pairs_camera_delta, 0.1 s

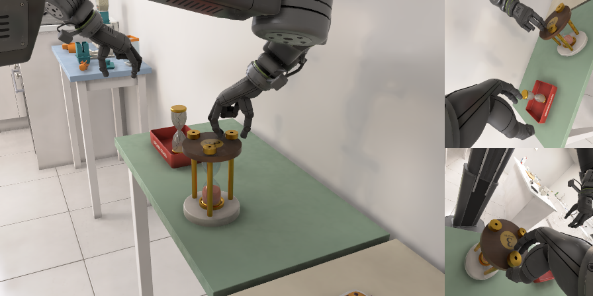R 20 -32 911, -2 91 42, -99 -8 12, 35, tips 12 15 105, 20 63 105, 5 63 105, -9 33 55, -18 33 50. L -241 -178 1053, -4 73 69, -100 3 -9, 50, tips 13 -7 105, 20 -71 106, 5 -70 105, -8 -34 56, -18 -32 50. Base. Camera 533, 1 -91 -42

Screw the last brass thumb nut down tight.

R: position x=+0 y=-1 z=+0 rotation rx=-0.1 ry=+0.1 rz=-0.1 grip=-3 thumb thumb_x=+0 thumb_y=+3 thumb_z=+0 index index_x=+0 index_y=-2 index_z=+0 middle middle_x=+0 middle_y=-3 middle_z=+0 ring ring_x=+0 ring_y=+0 ring_z=+0 little little_x=+0 little_y=-1 little_z=+0 | L: position x=+0 y=+0 z=+0 grip=+1 thumb thumb_x=+0 thumb_y=+0 thumb_z=+0 index index_x=+0 index_y=+1 index_z=+0 middle middle_x=+0 middle_y=+1 middle_z=+0 ring ring_x=+0 ring_y=+0 ring_z=+0 little little_x=+0 little_y=+0 little_z=+0 | base forward=+0 left=+0 turn_left=+0.0
